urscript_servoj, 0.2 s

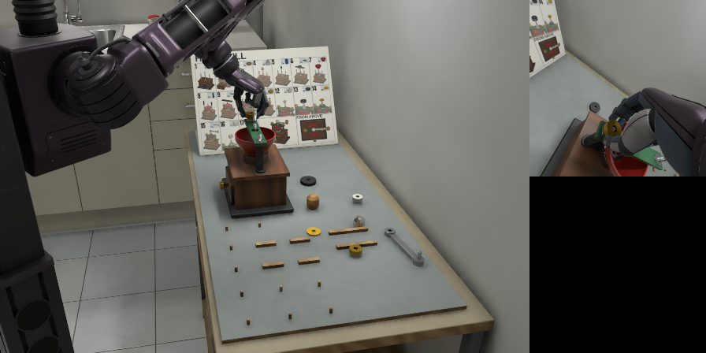R joints 119 7 -129 102 84 -78 134, 509 -35 210, 0 -1 -100, 70 -71 1, 19, tips 13 22 104, 21 54 106, 5 54 105, -8 36 47, -18 35 43. Torso joints 688. Base. Camera -318 -889 656, 63 62 -46, 70 -72 0
servoj([2.0709, 0.1276, -2.2483, 1.7755, 1.4727, -1.3580, 2.3454])
rq_move(194)
set_thumb([0.013, 0.022, 0.104])
set_index([0.021, 0.054, 0.106])
set_middle([0.005, 0.054, 0.105])
set_ring([-0.008, 0.036, 0.047])
set_little([-0.018, 0.035, 0.043])
set_torso([0.688])
set_base([0.000, 0.000, 0.0000])

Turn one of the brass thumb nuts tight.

servoj([2.0981, 0.1491, -2.2782, 1.8227, 1.4282, -1.2784, 2.2943])
rq_move(237)
set_thumb([0.013, 0.025, 0.103])
set_index([0.020, 0.053, 0.105])
set_middle([0.005, 0.054, 0.104])
set_torso([0.689])
